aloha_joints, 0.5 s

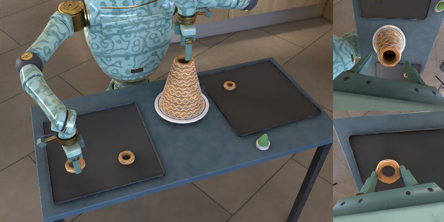R joints 96 43 -90 64 -123 99 71, 627 -357 64, 1 0 -100, -99 -17 -1, 62. L joints 123 35 -80 112 161 -130 29, 425 126 307, 0 1 -100, 99 -17 -1, 88. Torso joints 225. Base. Camera 1516 -326 1084, -69 24 -68, 32 95 0
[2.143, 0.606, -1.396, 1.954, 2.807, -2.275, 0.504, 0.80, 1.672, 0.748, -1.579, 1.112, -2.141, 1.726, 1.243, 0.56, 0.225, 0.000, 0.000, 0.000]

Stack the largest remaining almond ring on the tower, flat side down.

[2.053, 0.978, -1.371, 2.210, 2.769, -2.288, 0.382, 0.65, 1.855, 0.759, -1.581, 1.411, -2.169, 1.951, 1.421, 0.49, 0.225, 0.000, 0.000, 0.000]
